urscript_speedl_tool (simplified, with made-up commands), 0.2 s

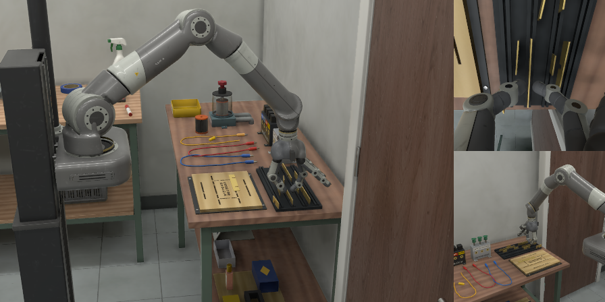R 210 871 1817, 5 100 1, 99 -5 15, 10, tips 0 -18 176, 30 125 157, 0 15 178, -30 124 157. Base. Camera 911, 0 38 93, 100 -1 0

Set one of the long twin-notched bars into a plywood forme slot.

speedl(in_tool([0.001, -0.005, 0.039, 0.00, 0.00, 0.00]), a=5)
rq_move(239)
set_thumb([0.000, 0.000, 0.000])
set_index([0.000, 0.000, 0.000])
set_middle([0.000, 0.000, 0.000])
set_ring([0.000, 0.000, 0.000])
set_base([0.000, 0.000, 0.00])
